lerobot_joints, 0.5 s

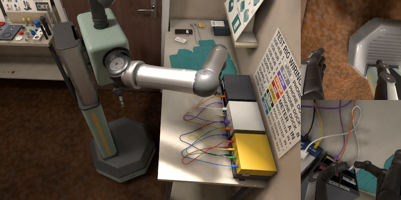R joints 110 49 -118 104 -67 9 33, 546 -264 941, 8 10 -99, -37 93 6, 13, tips 0 -16 129, 23 103 129, 0 15 131, -23 102 129. L joints 29 41 -128 90 -3 -41 -151, 97 255 470, 0 0 -100, 0 -100 0, 126, tips 0 76 145, 23 -74 147, 0 -74 147, -23 -74 147. Torso joints 731. Base. Camera -42 -901 1891, 21 58 -79, 93 -36 -2
{"right_j1.pos": 110.2, "right_j2.pos": 48.7, "right_j3.pos": -118.2, "right_j4.pos": 103.9, "right_j5.pos": -66.9, "right_j6.pos": 9.1, "right_j7.pos": 32.7, "right_grip.pos": 10, "right_thumb_x.pos": 0.0, "right_thumb_y.pos": -16.1, "right_thumb_z.pos": 128.6, "right_index_x.pos": 23.0, "right_index_y.pos": 102.9, "right_index_z.pos": 128.9, "right_middle_x.pos": 0.0, "right_middle_y.pos": 14.7, "right_middle_z.pos": 130.6, "right_ring_x.pos": -23.0, "right_ring_y.pos": 102.2, "right_ring_z.pos": 129.1, "left_j1.pos": 29.3, "left_j2.pos": 41.1, "left_j3.pos": -127.8, "left_j4.pos": 90.1, "left_j5.pos": -2.8, "left_j6.pos": -41.3, "left_j7.pos": -150.5, "left_grip.pos": 100, "left_thumb_x.pos": 0.0, "left_thumb_y.pos": 75.7, "left_thumb_z.pos": 144.9, "left_index_x.pos": 23.0, "left_index_y.pos": -74.0, "left_index_z.pos": 146.6, "left_middle_x.pos": 0.0, "left_middle_y.pos": -74.0, "left_middle_z.pos": 146.5, "left_ring_x.pos": -23.0, "left_ring_y.pos": -74.0, "left_ring_z.pos": 146.5, "t1.pos": 730.5, "forward.pos": 0.0, "left.pos": 0.0, "turn_left.pos": 0.0}

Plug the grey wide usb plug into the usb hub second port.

{"right_j1.pos": 109.9, "right_j2.pos": 48.1, "right_j3.pos": -118.2, "right_j4.pos": 103.2, "right_j5.pos": -66.7, "right_j6.pos": 9.3, "right_j7.pos": 32.3, "right_grip.pos": 11, "right_thumb_x.pos": 0.0, "right_thumb_y.pos": -16.0, "right_thumb_z.pos": 128.6, "right_index_x.pos": 23.0, "right_index_y.pos": 102.9, "right_index_z.pos": 129.2, "right_middle_x.pos": 0.0, "right_middle_y.pos": 15.1, "right_middle_z.pos": 130.6, "right_ring_x.pos": -23.0, "right_ring_y.pos": 102.3, "right_ring_z.pos": 129.0, "left_j1.pos": 29.3, "left_j2.pos": 41.1, "left_j3.pos": -127.7, "left_j4.pos": 89.9, "left_j5.pos": -3.1, "left_j6.pos": -40.9, "left_j7.pos": -150.4, "left_grip.pos": 100, "left_thumb_x.pos": 0.0, "left_thumb_y.pos": 75.7, "left_thumb_z.pos": 144.9, "left_index_x.pos": 23.0, "left_index_y.pos": -74.0, "left_index_z.pos": 146.5, "left_middle_x.pos": 0.0, "left_middle_y.pos": -74.0, "left_middle_z.pos": 146.5, "left_ring_x.pos": -23.0, "left_ring_y.pos": -74.0, "left_ring_z.pos": 146.5, "t1.pos": 730.6, "forward.pos": 7.7, "left.pos": 5.0, "turn_left.pos": 1.3}
